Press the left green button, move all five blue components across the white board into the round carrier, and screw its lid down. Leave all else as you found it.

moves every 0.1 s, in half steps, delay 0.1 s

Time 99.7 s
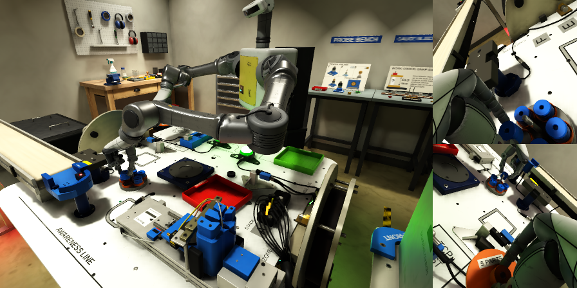C523 R436579518499600500464500407011t515531634i517570635m507548568r489547560e444538631 L423591413500600499594500466012t515469634i516430635m507451568r488453560e533546391

Lt500489497
Lt500489497
R502498502498500500500 L502506502t500489497
L502520502t500489497
L502528502t500489497
L500524502t500489497
L500518502t500489497
L502514502t500489497
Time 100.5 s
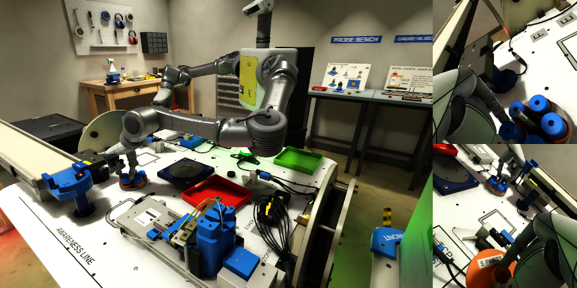C523 R436579518500600500464499407011t515531634i517570635m507548568r489547560e444539631 L423597414500600499594499466012t515469634i516430635m507451568r488453560e533549391

L504510502t500489498
Lt500488498i501509498
Lt500488498
L502498502t500488497
Lt500488497
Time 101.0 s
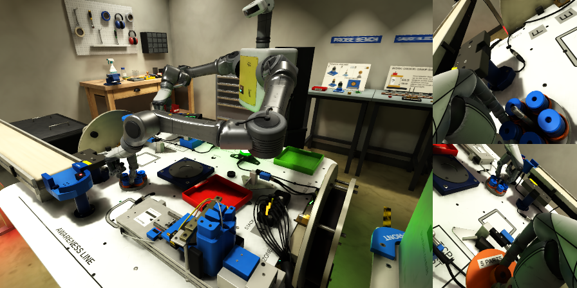C523 R436579518500600500464499407011t515531634i517570635m507548568r489547560e444539631 L423599413500600499594500466012t515469634i516430635m507451567r488453560e534550392

Rt502514496i502485495 Lt500494499i501505499
Rt502515496i502484495 L500500502t500501500i500501500
R499498488t502516496i502483495 Li500499500
R498498466t502516496 L502502502t500501500
R495496439 Li500499500
R493494415 Lt500501500i500498500
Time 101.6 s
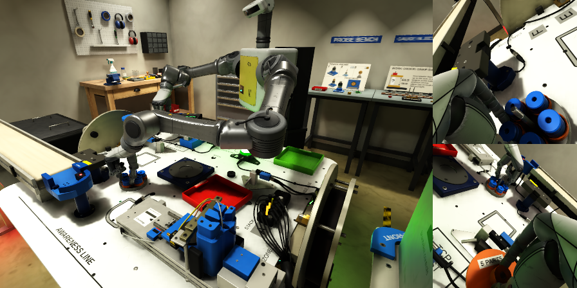C523 R435579514500600500464500407011t515531634i516569635m507548568r489547560e442540624 L423599414500600499594499466015t515472634i516429635m507451567r488453560e533550392

R493494401 L502488502t499505500i500494500m500500501
R492494392 L502468502i500493500m500500502r500502505
R492492390 L506444503500502500500t500503500i500495500m500502508r500501505
R492492390 L512426503500504500500i500499500m500501509r500501506
R492492390 L533424508500512500500t500501500i500499500m500501508r501501506
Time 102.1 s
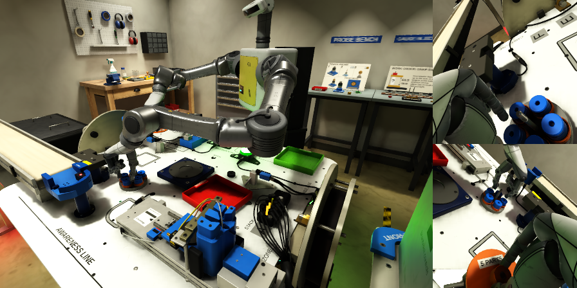C523 R433578487500600500464500407011t515531634i516569635m507548568r489547560e436540596 L424592414500600499594499466022t514476634i516422635m507453572r488454565e534546390

R490494388 L561440515500522500500t500502500i500498500m500500505
R490494388500500502500e506482388 L584466519502530500500r501502504
R492492388 L596488521502536500500m500500502r500501502
R490490390 L602502521500538498500
R490492390 L602506521500538498500
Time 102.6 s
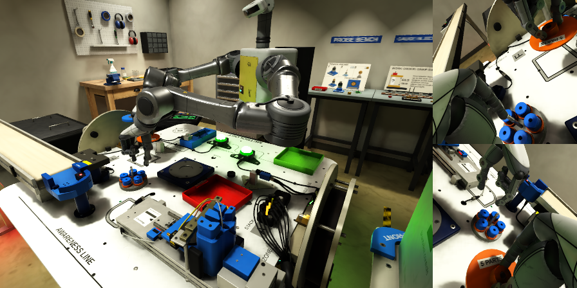C523 R430577457500600502464502407011t515531634i516569635m507548568r489547560e439536566 L442582417499600499583500445025t514478634i516420636m507453579r489457571e550536384

R488492390 L600506523502538498500
R490494390 L600504523502538498500
R490498394 L602504521502538498500
R493506403e565480388 L602506521500538498500
R494516427e556476412 L602506521500538496500
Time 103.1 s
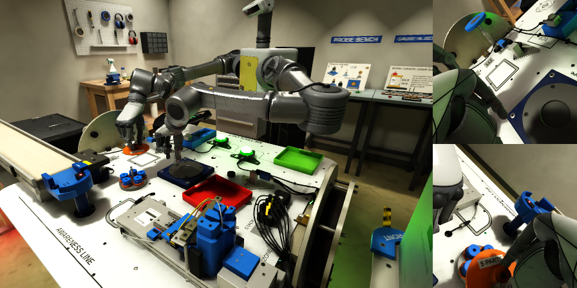C523 R427576429501600502465502407011t515531634i516569635m507548568r489547560e452530537 L467584422498600499561500421025t514478634i516420636m507453580r489457571e568526383

R496526459e538484448 L602506523502538496500
R495524487e519494478 L602504523502538498500
Re507498491 L600504523500538498500e543436509
L600504523500538498500e533430512
L602506521500538498500
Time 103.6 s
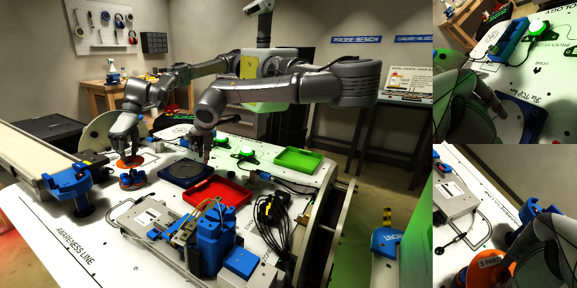C523 R426581420500600501464501407011t515531634i516569635m507548568r489547560e456528531 L495585428499600499528500404025t514478634i516420636m507453580r489457571e581509385

R502498502 L599512519502536498500
L589518518502532496500
L567526513500524496500
L537532508500514498500
L516526504
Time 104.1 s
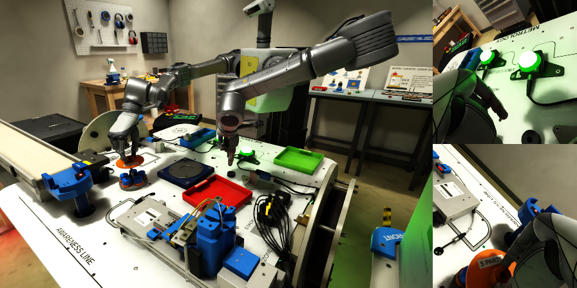C523 R426581420500600500464500407011t515531634i516569635m507548568r489547560e456528530 L514590432499600500505500400025t514478634i516420635m507453580r489457571e583495388

hold
L504502502
hold
hold
hold
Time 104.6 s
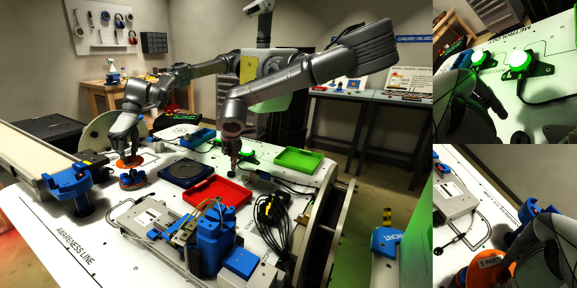C523 R426581420500600500464500407011t515531634i516569635m507548568r489547560e456528531 L515593432500600500503500400025t514478634i516420635m507453580r489457571e584498387

hold
R504498504 L504498500
R503496506
hold
hold
hold
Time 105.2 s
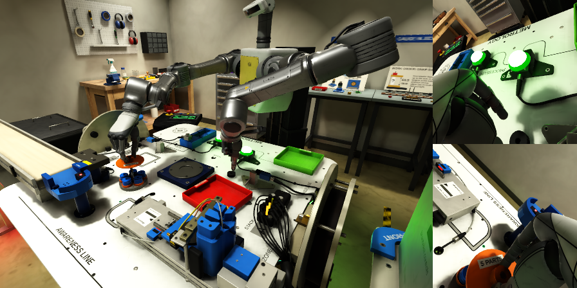C523 R426581421500600500464500407011t515531634i516569635m507548568r489547560e455528531 L515593432500600500504500400025t514478634i516420636m507453580r489457571e584497387

R502510500498500496500e509498489
R502520498497500492500e512496485
R500522500e511494487
R502514502e509496491
R502510504e507498491 L502498502
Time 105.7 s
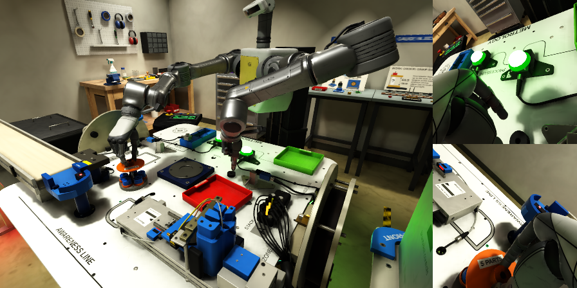C523 R426585420503600499464501407011t515531634i516569635m507548568r489547560e456527530 L515593432500600500504500400025t514478634i516420635m507453580r489457571e584497387

R504510504e507500491
Re507500493
hold
hold
R504510504e507502489 L498508502
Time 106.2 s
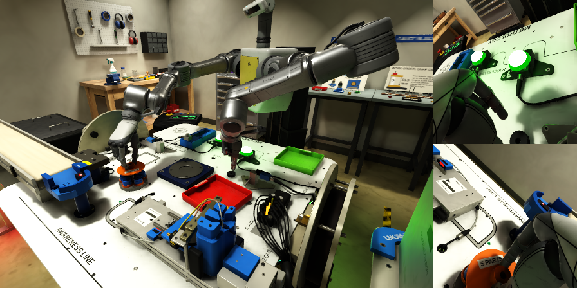C523 R426587420503600499464500407011t515531634i516569635m507548568r489547560e456526530 L515593432500600500504500400025t514478634i516420636m507453580r489457571e584498387

R502524504t501512497i502487496e511502487 L494522503
R502530502t501504499i501496499e514504485 L494534503498500500500
R502526502t500499500i500501500e513506489 L496538504
R502514504 L500534504
Ri500501500 L500524504t500498500i500502500
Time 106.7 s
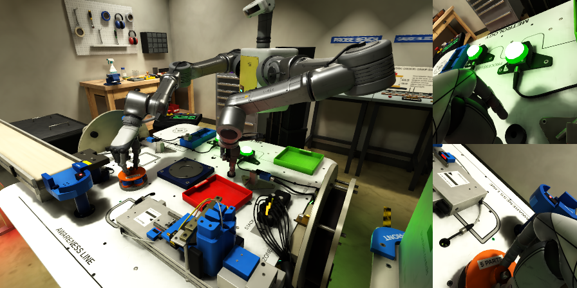C523 R426594420503600499464500407013t515529634i517570635m507548568r489547560e458526528 L513601432500600500503500400025t514478634i516420635m507453580r489457571e585511385

Rt500500499i500501500 L502514502t501494500i500506500
Rt500498500i500503500 L500506500i500509500
Rt499495500i500507500m500499504r500499503 Lt501495500i500505500
R504498504t499495500i499508500m500499506r500499506 L502498502t501496500i500506500
Ri499508500m499500507 Lt500501500i500501500
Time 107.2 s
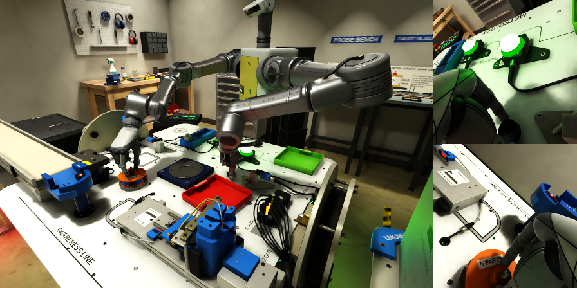C523 R426594420503600499464500407018t515526634i517574635m507548570r489546562e458527528 L513604432500600499503499400016t515472634i516427636m507453580r489457571e585514385

Rt500499500m499500507r500499506 Lt500494498i501508498r500500499
Ri500504501m499500506r500498505 Lt501488497i502514496m500500497r500500497
Ri500502501m500500502r500498504 Lt501482495i502517495
R502494504t500503500i500500501m500500503 L502496502t501483495m500500496r500500497
R502480504t501510499i501492499m501500500r500500499 L500478502t501482495m500500497r500500497
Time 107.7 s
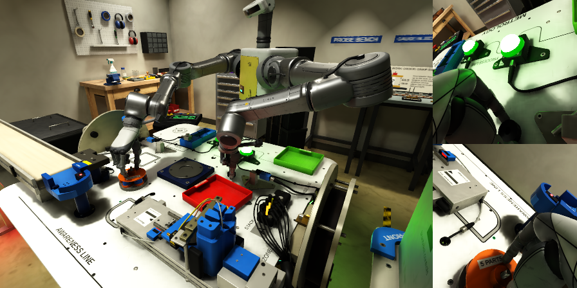C523 R426594420503600499464500407023t514525634i516580636m507547578r489544570e458526528 L513604432500600499503499400013t515471634i517429635m507453577r489456568e585514385

R502458504t501516497i502484497m500500497r500500497 L498458502500498500500t501483495i502516495m500500497r500500497
R501430506498502498500t500498500i500498500m500500501r500500501 L484444500500490500500t501484496m500500497r500500497
R501418510497506494500t498491501 L466442500500480500500t501484496m500500497r500499497
R494426517493512487500t498486501i499510501m500500502e482460516 L450456496500470500500t501484496m500500497r500499497
R489448525490520479500m500500501 L440476493500464500500t501483495m500500497r500499497
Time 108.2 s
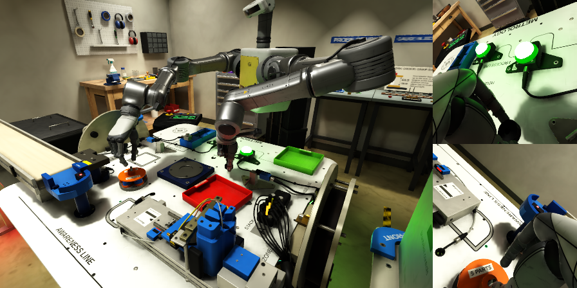C523 R426578421507600497460500408021t514525634i516577635m507547579r489544571e454518532 L507592431500600499516499401013t515471634i516429635m507453572r489456563e583505386

R487470529489524475500m500500501 L434486493502462500500t501483495m500500497r500499498
R489490531487526474500t500499500 L434488495500460500500t501483495m500499497r500499498
R488498533485526476500 L434486495500460502500t501483496r500499499
R488500533483524476500 L436486495500460502500t501484496m500499499r500499499
R488500533483524476500 L436486493500462502500t501484496
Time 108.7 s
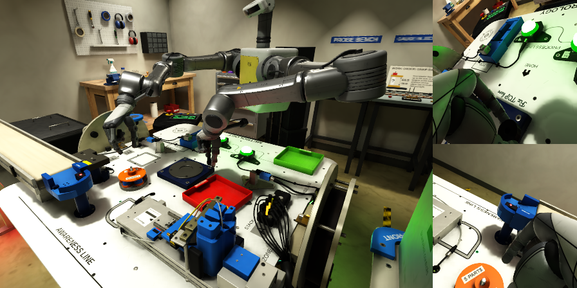C523 R423575427526595480441500420025t514522634i516579635m507547580r489544571e445518545 L489589429501600500549500413014t515471634i516429635m507452568r489454560e580514384

R488500533482526478500 L436488493498462502500t501483495
R489500531480526478500 L434488495498460502500t501483495
R491500531478524479500 L434486495500460502500t501483495
R490502533478524479500e484540555 L436486495500460502500t501483495
R490502533478526481500 L436486493498460502500t501483495
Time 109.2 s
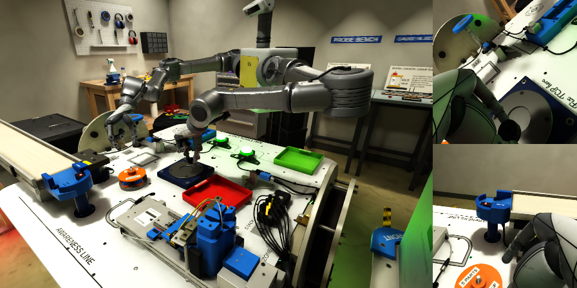C523 R419575434536583457424500435025t514522634i516579635m507547580r489544571e439527560 L472586426501600501576499435014t515471634i516429635m507452568r489454560e572524383

R491502531478526483500 L436486495498460502500t501484495
R493502529476524483500 L434488495498462502500t501484495
R493504529475524485500 L434488495498462502500t501484496
R493504527477522487500 L434486493498460502500t501483496
R495502524481518490500 L436486493498460502500t500483496
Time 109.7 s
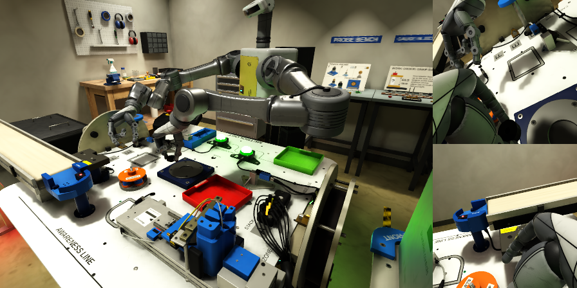C523 R417575440534567434411500454025t514522634i516579635m507547580r489544571e439545573 L455583424501600501594499465014t515471634i516429635m507452568r489454560e560535383

R498500518485514492500 L436486495498460504500t500483496
R501500510 L436488495498460502500t500483495
L434486495498462502500t500483495
R502498500498500500500 L434486493498462502500t500483495
R502500502 L436488493498462502500t500483495
